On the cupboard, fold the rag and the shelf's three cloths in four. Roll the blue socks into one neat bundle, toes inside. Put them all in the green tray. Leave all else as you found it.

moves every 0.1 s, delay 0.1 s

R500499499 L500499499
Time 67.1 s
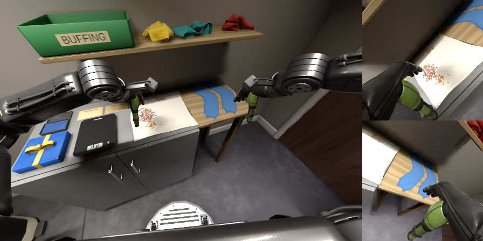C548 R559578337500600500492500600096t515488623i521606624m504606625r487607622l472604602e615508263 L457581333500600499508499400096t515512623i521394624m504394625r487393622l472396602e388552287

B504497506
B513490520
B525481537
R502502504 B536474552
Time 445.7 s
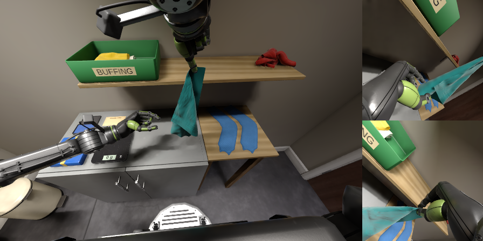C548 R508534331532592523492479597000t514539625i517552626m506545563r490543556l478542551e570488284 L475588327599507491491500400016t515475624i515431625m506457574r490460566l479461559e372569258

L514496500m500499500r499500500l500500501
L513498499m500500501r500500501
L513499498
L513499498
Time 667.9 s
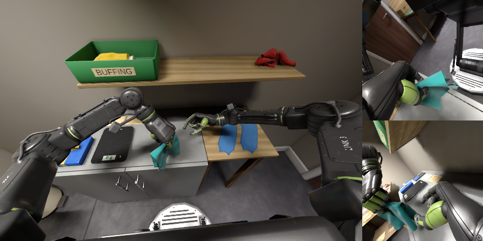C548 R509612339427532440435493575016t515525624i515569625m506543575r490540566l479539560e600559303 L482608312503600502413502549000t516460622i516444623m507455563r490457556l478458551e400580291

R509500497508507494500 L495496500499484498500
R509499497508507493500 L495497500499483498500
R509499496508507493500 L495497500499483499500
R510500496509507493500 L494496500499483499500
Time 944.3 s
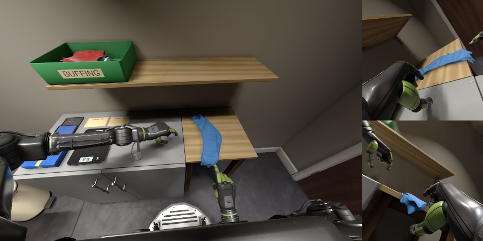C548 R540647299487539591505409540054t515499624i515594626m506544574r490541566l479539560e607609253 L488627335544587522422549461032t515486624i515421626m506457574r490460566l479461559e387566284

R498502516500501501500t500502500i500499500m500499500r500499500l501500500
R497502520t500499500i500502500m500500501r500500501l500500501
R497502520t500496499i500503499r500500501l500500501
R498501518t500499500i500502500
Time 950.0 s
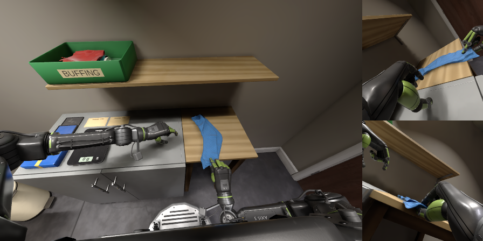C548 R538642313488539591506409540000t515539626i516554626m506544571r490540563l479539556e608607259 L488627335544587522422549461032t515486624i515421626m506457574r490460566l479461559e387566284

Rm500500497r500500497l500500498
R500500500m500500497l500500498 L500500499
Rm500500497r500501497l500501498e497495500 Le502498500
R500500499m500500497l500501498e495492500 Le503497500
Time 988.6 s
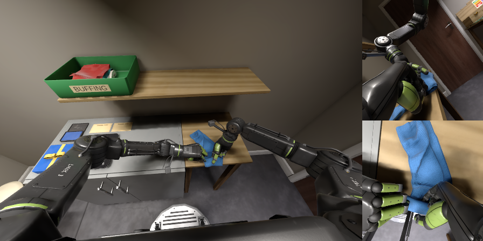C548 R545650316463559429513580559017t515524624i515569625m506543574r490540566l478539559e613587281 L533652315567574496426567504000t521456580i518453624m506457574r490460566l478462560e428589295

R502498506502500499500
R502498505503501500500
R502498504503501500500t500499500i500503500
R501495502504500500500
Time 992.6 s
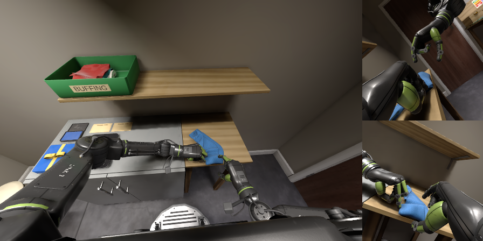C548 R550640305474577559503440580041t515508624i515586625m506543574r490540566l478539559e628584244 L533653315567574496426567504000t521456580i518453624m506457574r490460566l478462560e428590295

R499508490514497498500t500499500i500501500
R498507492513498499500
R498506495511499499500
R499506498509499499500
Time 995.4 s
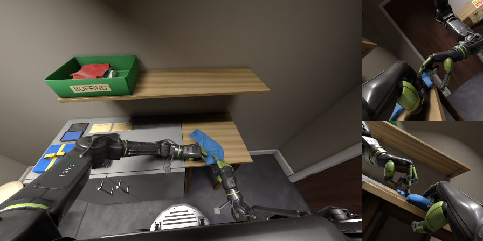C548 R548658315471546584496412547043t515507624i515587625m506543574r490540566l478539559e614605246 L533653315567574496426567504000t521456580i518453624m506457574r490460566l478462560e429590295

R499502499
R500501499
hold
R499499499
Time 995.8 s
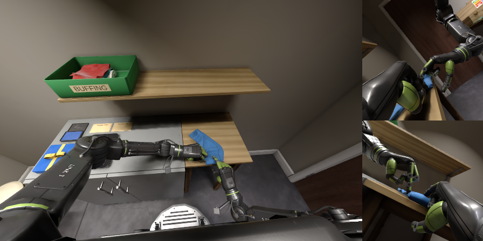C548 R548659315471546584496412547043t515507624i515587625m506543574r490540566l478539559e613606246 L533653315567574496426567504000t521456580i518453624m506457574r490460566l478462560e429590295

hold
Ri500499500
R499500499
hold
R499501499
hold
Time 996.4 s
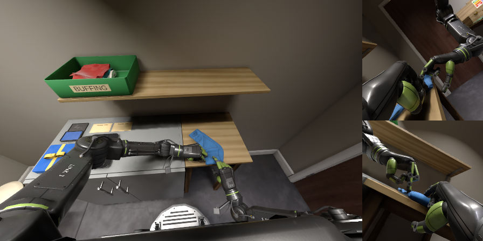C548 R548660315471546584496412547043t515507624i515587625m506543574r490540566l478539559e613606246 L533653315567574496426567504000t521456580i518453624m506457574r490460566l478462560e429590295

R499500499
R499501499
hold
R499501499
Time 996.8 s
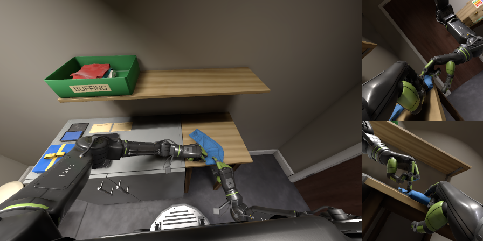C548 R548660315471546584496412547043t515507624i515587625m506543574r490540566l478539559e612607246 L533653315567574496426567504000t521456580i518453624m506457574r490460566l478462560e429590295

hold
R500501499i501498500
R500501499
R499501499
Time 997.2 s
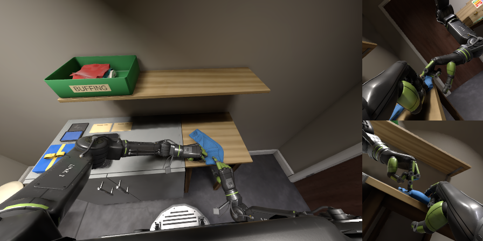C548 R548661315471546584496412547044t515507624i515588625m506543574r490540566l478539559e612607246 L533653315567574496426567504000t521456580i518453624m506457574r490460566l478462560e429590295

R499501499i500497500
R499501499i500496500
R499499499
Ri500495500
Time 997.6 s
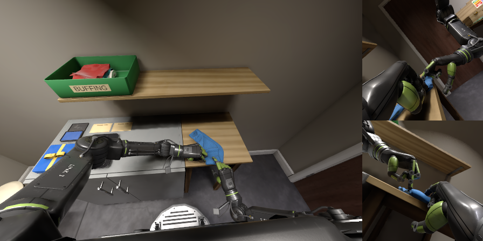C548 R548662315471546584496412547044t515507624i515589625m506543574r490540566l478539559e612607246 L533653315567574496426567504000t521456580i518453624m506457574r490460566l478462560e429590295

hold
Ri500495501
Ri500495501
Ri500494501
L499498499
L497496499
Ri501494500 L494493499
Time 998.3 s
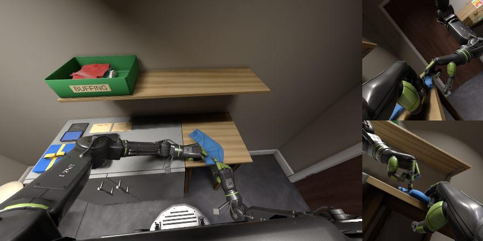C548 R548661315471546584496412547044t515507624i515588626m506543574r490540566l478539559e612607246 L533653315567574496426567504000t521456580i518453624m506457574r490460566l478462560e429590295

L491490499
L489489500
L489489499
Rt500501500i500497500 L490490499
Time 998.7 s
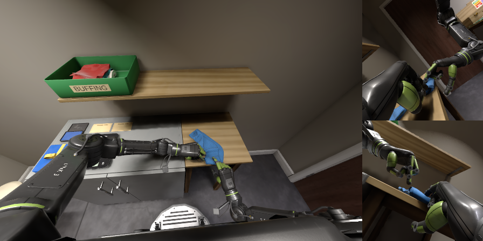C548 R548661315471546584496412547043t515507624i515587626m506543574r490540566l478539559e612607246 L530650315567574497426567504000t521456580i518453624m506457574r490460566l478462560e424587296

Rt500506500i500494500m500500499r500500499l501500499 L491491500
R499499498t500501500i500499500m499500500r500501500l501500500 L491492502
Rt500504500i500494500m500500499r500500499 L491492503
R500499497t500501500i500498500m500500501r500500501 L490492503
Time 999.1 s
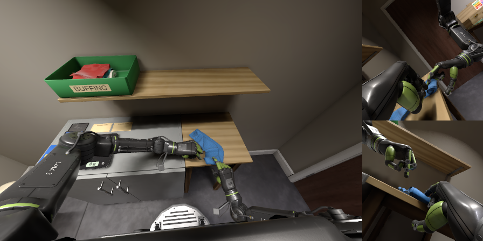C548 R548661315471546584496412547040t515510624i515587625m506543574r490540566l479539559e612607246 L526645316567574497426567504000t521456580i518453624m506457574r490460566l478462560e420584296

R500499496t500505500i501493500m500500499r500500499l500500499 L491493504
R499498495t500500499i501498500m500500501r500500501l500500501 L492494504
R499498496t500504500i500493500m500500499r500500499l500500499 L492495504
R499498497t500499500i500499500m500500501r500500501l500500501 L493495503
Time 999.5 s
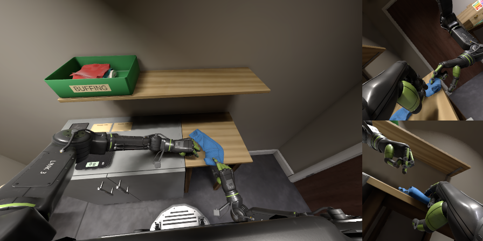C548 R548661313471546584496412547037t515513624i515587625m506543574r490540566l479539559e612607245 L522643318567574496426567504000t521456580i518453624m506457574r490460566l478462560e418581296

R499498497501501499500t500503500i500494500m500500499r500500499l500501500 L495496502
R499498496t500501500m500500501r500500501l500500501 L497497501
R498497496502500500500t500501500
R499497496t500502500i500495500
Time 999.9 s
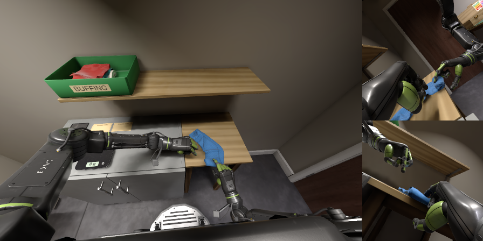C548 R548661312472546585496411546034t515515624i515585625m506543574r490540566l479539559e612607244 L520641319567574496426567504000t521456580i518453624m506457574r490460566l478462560e417579296

R499497497502500501500i500495500
R499497498t500503500i500495500
R499498499502500500500i500495500
R499498499t500503500i500495500
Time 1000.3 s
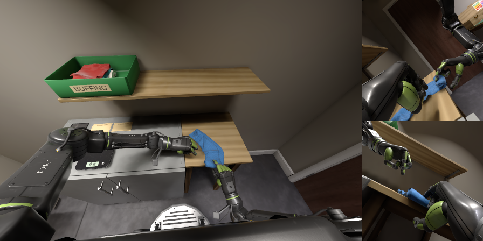C548 R548659311472543586496410544030t515517624i515581625m506543575r490540566l479539560e612607244 L520641319567574496426567504000t521456580i518453624m506457574r490460566l478462560e417579296

R499498499502500500500t500499500i500495500
R499498499503500500500t500498500i500495500
R499498499503500500500i500495500
R499497499503500500500i500495500
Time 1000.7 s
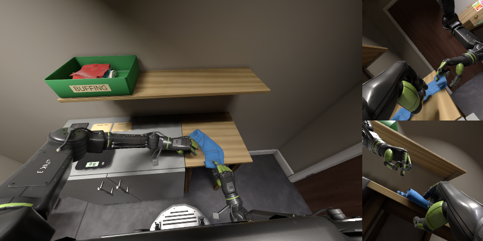C548 R548659311472541587496409541028t515518624i515578625m506543575r490540566l479539560e611608244 L520641319567574496426567504000t521456580i518453624m506457574r490460566l478462560e417579296

Ri500494500
R499498499502500500500i500494500
R499497499503500500500i500494500
R499496499503500501500i500493499
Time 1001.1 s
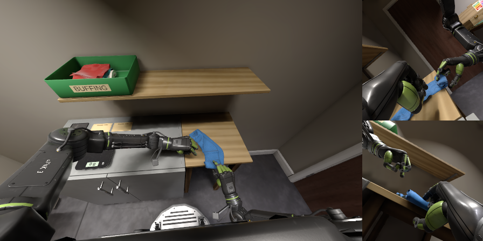C548 R547658311472537589496407538027t515516624i514573626m506543575r490540566l479539560e611608244 L520641319567574496426567504000t521456580i518453624m506457574r490460566l478462560e417579296

R499496499502500501500i500492499
R499497499502500500500t500504500i501494499m500500499r500500499l500500499
Rt500501500i500498500m500501500
R500499499t500512500i500497500
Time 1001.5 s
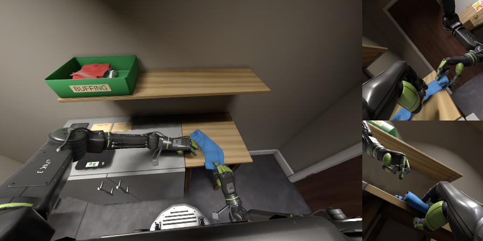C548 R547657311471534590497406534023t515517624i515567625m506543574r490540566l478539560e610609244 L520641319567574496426567504000t521456580i518453624m506457574r490460566l478462560e417579296

Rt500504500i500496499
Rt500501500i500498500r500500501l501500500
Rt500504500i500497500
R500498499t500505500i500495500
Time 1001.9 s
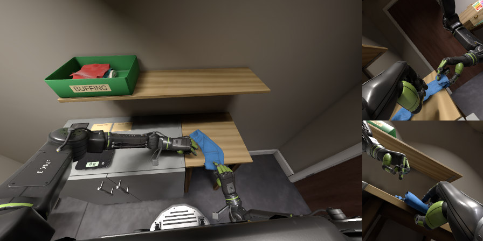C548 R547657311471533590497406534017t515523624i515566625m506544574r490540566l479539559e610609244 L520641319567574496426567504000t521456580i518453624m506457574r490460566l478462560e417579296

R499495499t500505500i501494500
Rt500505500i501493500
Rt500505500i501493500m500499500
R500499499i501492499
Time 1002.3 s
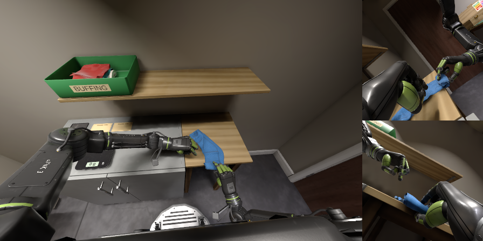C548 R547656311472533590497406534010t515528624i515563626m506544574r490540566l479539559e611608244 L520641319567574496426567504000t521456580i518453624m506457574r490460566l478462560e417579296

Rt500505500i501491499
R499499499t500505500i501491499
Rt500505500i501496499
Rt500507499i501496498
